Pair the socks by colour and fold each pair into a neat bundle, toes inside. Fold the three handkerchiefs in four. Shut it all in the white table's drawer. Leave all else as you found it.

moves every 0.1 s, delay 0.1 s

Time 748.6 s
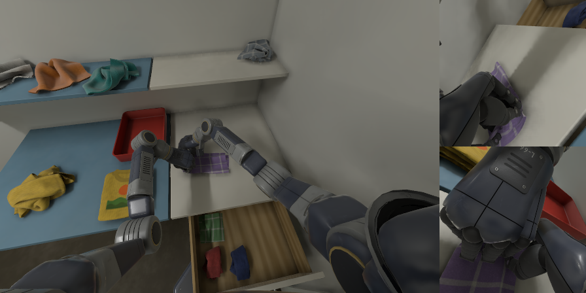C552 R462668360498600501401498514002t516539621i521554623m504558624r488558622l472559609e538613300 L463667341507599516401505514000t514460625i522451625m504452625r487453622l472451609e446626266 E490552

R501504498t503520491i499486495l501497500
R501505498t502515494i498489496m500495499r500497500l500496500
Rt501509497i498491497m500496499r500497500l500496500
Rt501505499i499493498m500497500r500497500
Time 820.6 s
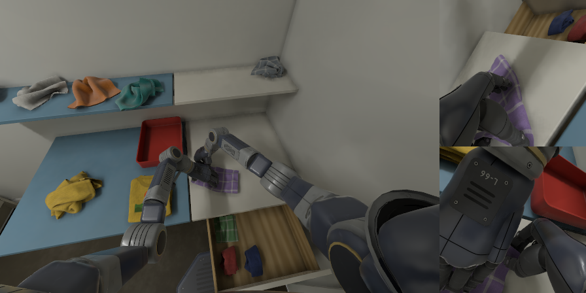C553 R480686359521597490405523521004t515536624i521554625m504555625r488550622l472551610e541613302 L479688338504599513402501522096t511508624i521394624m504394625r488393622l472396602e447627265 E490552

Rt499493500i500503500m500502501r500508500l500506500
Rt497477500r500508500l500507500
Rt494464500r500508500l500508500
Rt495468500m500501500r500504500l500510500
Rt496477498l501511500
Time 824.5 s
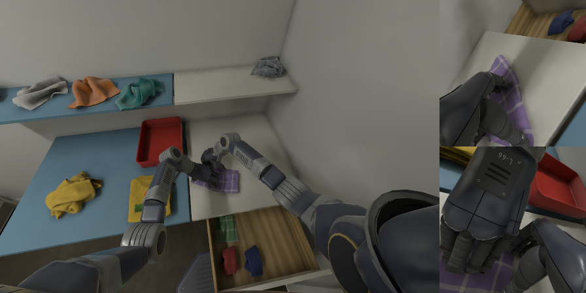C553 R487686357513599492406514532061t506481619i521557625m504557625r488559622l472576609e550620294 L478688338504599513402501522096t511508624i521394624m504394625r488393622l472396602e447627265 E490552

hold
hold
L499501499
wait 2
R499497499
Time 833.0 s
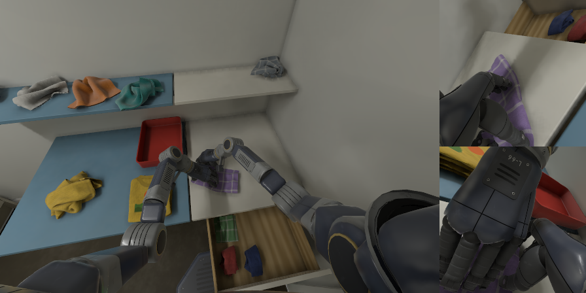C553 R482688357497600496404498529062t510503624i521580625m504580625r488550618l472576609e550622291 L478688338504599513402501522096t511508624i521394624m504394625r488393622l472396602e447627266 E490552

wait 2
Ri500513500m500516501
Ri500512500m500517501
Ri500511500m500517500
Ri500507500m500509500
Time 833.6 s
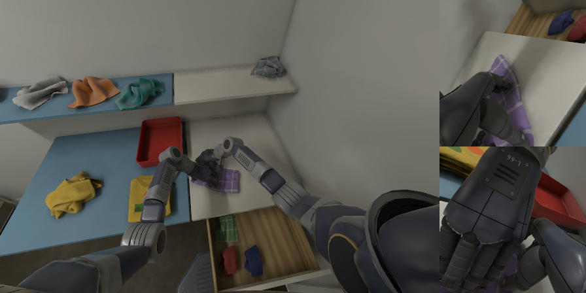C553 R482688357497600496404498529071t511503624i521589626m504590625r488550618l472576609e550622291 L478688338504599513402501522096t511508624i521394624m504394625r488393622l472396602e447627266 E490552

Ri500506500
Ri500505499
hold
Ri500502500
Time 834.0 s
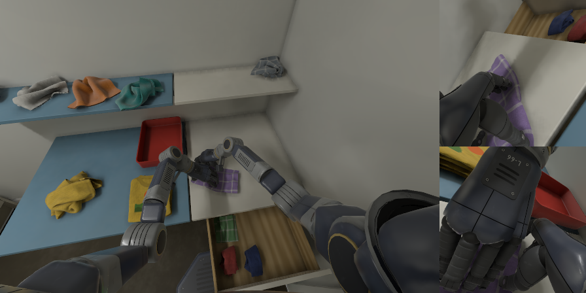C553 R482688357497600496404498529079t511503624i521597625m504597625r488550618l472576609e550622291 L478688338504599513402501522096t511508624i521394624m504394625r488393622l472396602e447627266 E490552

hold
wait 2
R500503498499502499500
R500503499499503499500
R500504500500504499500
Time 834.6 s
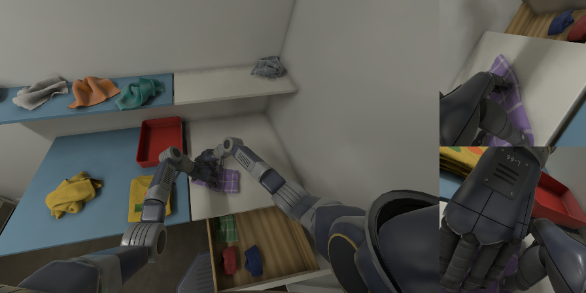C553 R482688357497600495405499530080t510503624i521598626m504597625r488550618l472576609e550622291 L478688338504599513402501522096t511508624i521394624m504394625r488393622l472396602e447627266 E490552

R501504500500505499500
R501504500500505499500
R501504500499504499500
R501504499499503499500
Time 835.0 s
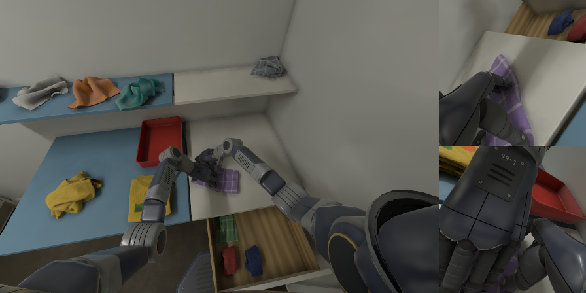C553 R482688358497600496407499536081t510503624i521598626m505598625r488550618l472576609e550623290 L478688338504599513402501522096t511508624i521394624m504394625r488393622l472396602e447627266 E490552

hold
hold
Ri500501500m499508500
Ri501510497m499512499
hold
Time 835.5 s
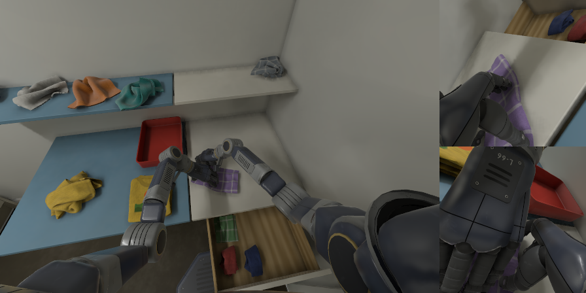C553 R482688359497600495408499538081t510503624i521599626m505599625r488550618l472576609e550623290 L478688338504599513402501522096t511508624i521394624m504394625r488393622l472396602e447627266 E490552

Ri500509497m500509499
R500503498500500499500i500504499m500506500
hold
Ri500502499
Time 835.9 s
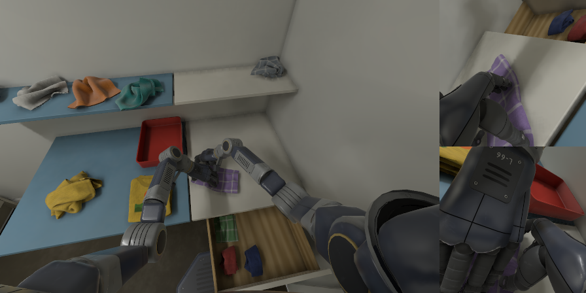C553 R482688359498600495408500539092t510503624i522609623m504611624r488550618l472576609e550623290 L478688338504599513402501522096t511508624i521394624m504394625r488393622l472396602e447627266 E490552

Ri500503499
hold
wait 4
R500499498
R500495498
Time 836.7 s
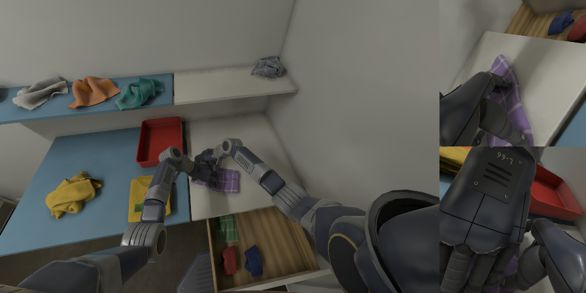C553 R482688358498600495408500539096t510503624i522613621m504614624r488550618l472576609e550623290 L478688338504599513402501522096t511508624i521394624m504394625r488393622l472396602e447627266 E490552

R500490500
R500486501500499500500
R500485504499499500500
R501486507499499501500
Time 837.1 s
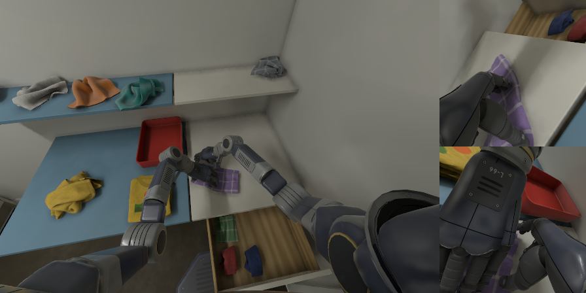C553 R482684359498600495408500538095t510504624i522613621m504615624r488550618l472576609e551623290 L478688338504599513402501522096t511508624i521394624m504394625r488393622l472396602e447627265 E490552

R500491505
hold
hold
L499499499
hold
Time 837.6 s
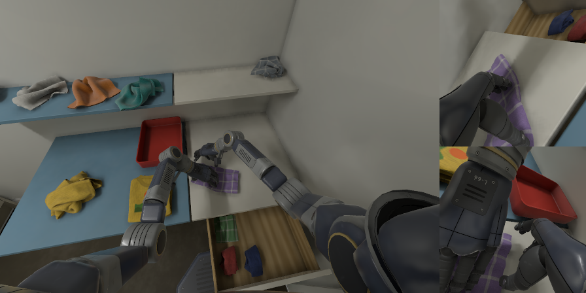C553 R483680361497600494407500537095t510504624i522613621m504615624r488550618l472576609e551621292 L478688338504599513402501522096t511508624i521394624m504394625r488393622l472396602e447627265 E490552

hold
L500500498
hold
hold
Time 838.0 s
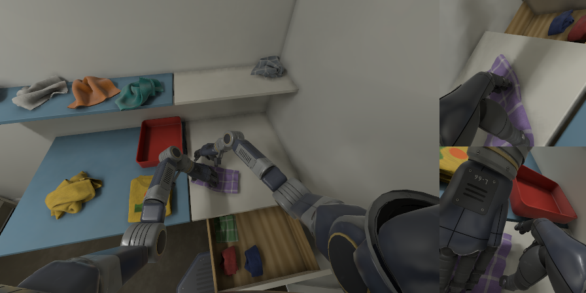C553 R483680361497600494407500537095t510504624i522613621m504615624r488550618l472576609e551621292 L478688338504599513402501522096t511508624i521394624m504394625r488393622l472396602e447627265 E490552

hold
R499498498 L499496499
R498498498 L499491499
R497498498 L499489498
R497498498 L499491498
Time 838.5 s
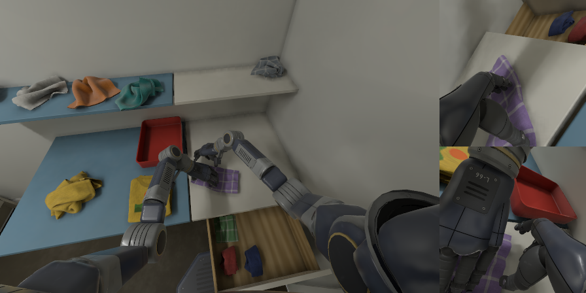C553 R482680361497600494407500537095t510504624i522613621m504615624r488550618l472576609e551621292 L478687338504599513403501522096t511508624i521394624m504394625r488393622l472396602e447627265 E490552

L500494499
hold
hold
R499499498t505503500i500494502m500490501r500507502l500499500 L498499499t504498501i500504502m500502500r500502500l500501501
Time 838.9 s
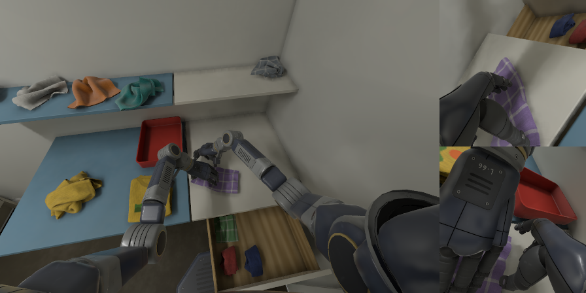C553 R482680361497600494407500537095t510504624i522613621m504615624r488550618l472576609e551621292 L478683338504599513402501522096t511508624i521394624m504394625r488393622l472396602e447627265 E490552

R497499497501499500500t505511500i499483504m500482501r500524504 L497498499t504490501i500513502m500510500r500510500l500507504
R496500496501498500500t504513501i499483504m500482501 L497497499501500499500t503488500i500511501m500512500r500512500l500508504
R496500496501498500500t501513500i500483501m500487500 L496497499i500510500m500512500r500511500l500508504
R496500497501498500500t500504500i500487500m500488500r500505500 L495498499500500499500t500492499i500508499m500512500r500511500l500509504
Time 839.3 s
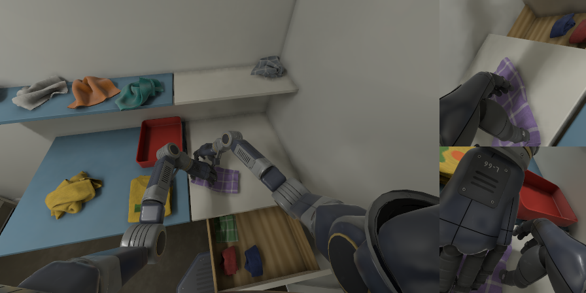C553 R481680360497600495407499536068t515514624i521596625m504597625r488571622l472575609e550621292 L478683338505599514403502522078t515498625i521406626m504404625r488404622l472403606e447627265 E490552

R496500497501497500500t500503500i500489500m500488500 L496498499500500499500t500488500i500510500m500512500r500511500l500508503
R496500497501497500500t500502500i500487500m500488500 L496498499501500499500t500485500i500511500m500512500r500511500l500511502
R496500496501497500500i500487500m500488500 L496498499501500498500t500488500i500511500m500512500r500512500l500512500
R496500496502497500500t500499500i500498500m500496500r500504500l500505500 L496499499t500497500i500511500m500507500r500511500l500511500
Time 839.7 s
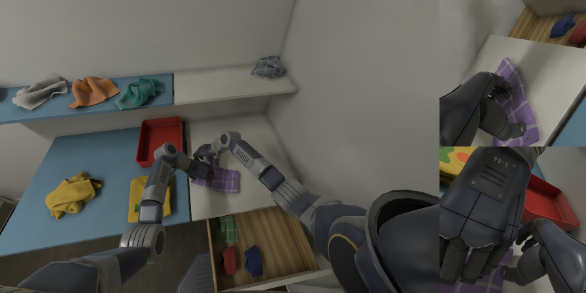C553 R479680359497600496405499532050t515518624i521583625m504584625r488574622l472575609e550621292 L476682338506599514403503522055t515487624i521416626m504417626r488415622l473413610e447628264 E490552

R497500497502497500500t501511499i500497500m500498500r500502500l500502500 L497499500t500498500i500505500m500505500r500505500l500503500
R497500497501498499500t500501500i500497500m500497500r500499500l500499500 L497499500500499499500t500502500i500501500m500501500r500504500l500503500
R497501497501498499500t500509498i500493499 L497499499t501491499i500505499m500503499
R498501497501497500500t501521494i500486497m500491498 L497499498501500498500t500498500i500502500m500502500l500501500
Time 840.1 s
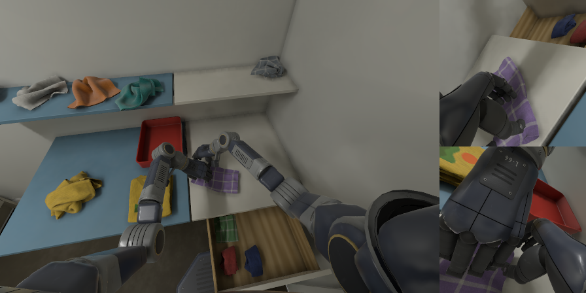C553 R478680359498600498404499528037t515524624i521574625m504577625r488575622l472577609e549621292 L475681339508599514402505521042t515482624i521425626m504425625r488425622l473423609e446627265 E490552

R498501498501497500500t500499500i500499500m500499500 Lt500492499i500506499m500503499l500501500
R498501498501497500500t500491502i500504501m500499500 Lt499502500i500499500m500501500
R499501498502498500500 L499500499501500499500
R500501498501498500500
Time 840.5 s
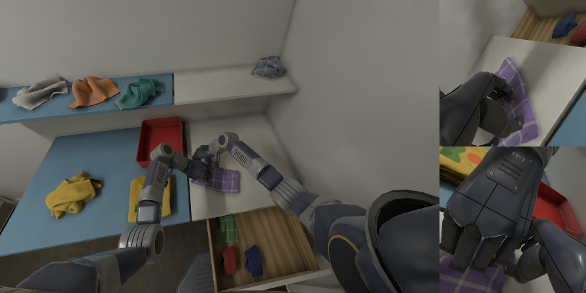C553 R477681359498600499403498523033t515525624i521572625m504573625r488574622l472576609e549621293 L475681339510598515403506522033t515477624i521429625m504427625r488427622l473424609e446628264 E490552

R500502498501498500500 L499501498500500499500
R499503499 L499503498
R499505498t500499500 L499505499
R500504498 L499505499
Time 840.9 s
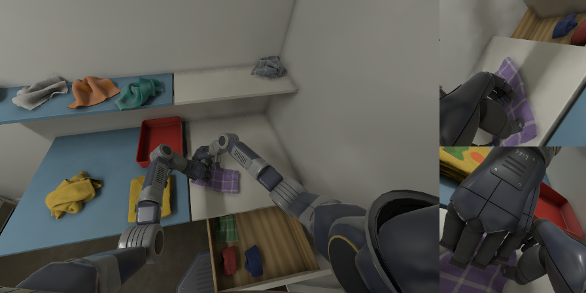C553 R477682359498600501402498521037t515521624i521573625m504573625r488574622l472576609e548621293 L474682339511598515403507522037t515479624i521428625m504427625r488427622l473424609e446628264 E490552

R500503498 L499503499
hold
R499500499
L500500498
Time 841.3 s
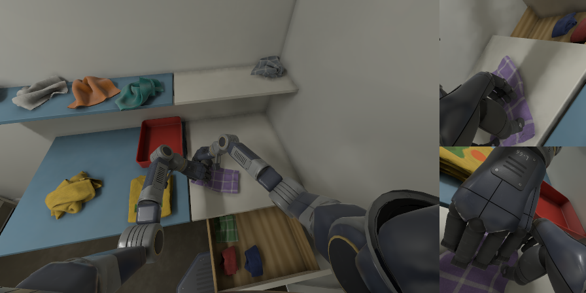C553 R477684358498600501402498522038t515521624i521573625m504573625r488574622l472576609e548621293 L474684339511598515403507522037t515479624i521428625m504427625r488427622l473424609e446628264 E490552

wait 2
L499500499
hold
R500500498
R500502498 L500502498
R500504498 L500504498
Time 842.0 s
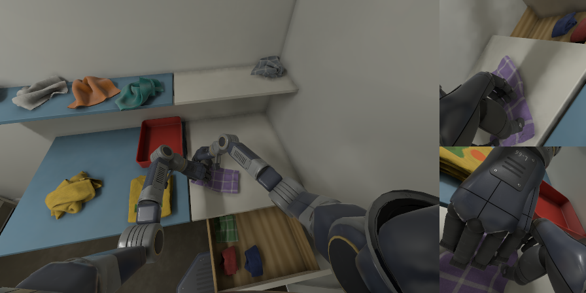C553 R477684359498600501402498522038t515521624i521573625m504573625r488574622l472576609e548621293 L474684339511598515403507522037t515479624i521428625m504427625r488427622l473424609e446628265 E490552

R499505498 L499505499
R499505498 L499504499
R499504499 L499505499
R500503499 L499505498
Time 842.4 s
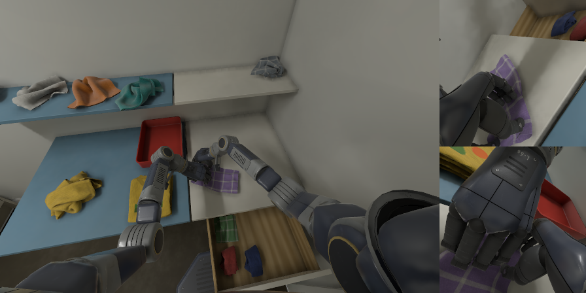C553 R477686358498600501402498521038t515521624i521573625m504573625r488574622l472576609e547621293 L474686339511598515403507522037t515479624i521428625m504427625r488427622l473424609e446627265 E490552

R500502498
hold
hold
L500501499
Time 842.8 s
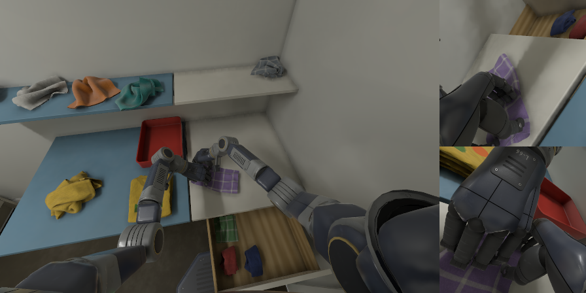C553 R477687359498600501402498522038t515521624i521573625m504573625r488574622l472576609e547621293 L474687339511598515403507522037t514479624i521428625m504427625r488427622l473424609e446627265 E490552

R500501499 Lt501501500
R500503499 L500502499t501501501
R500503498
R500504498t499500500
L499503499
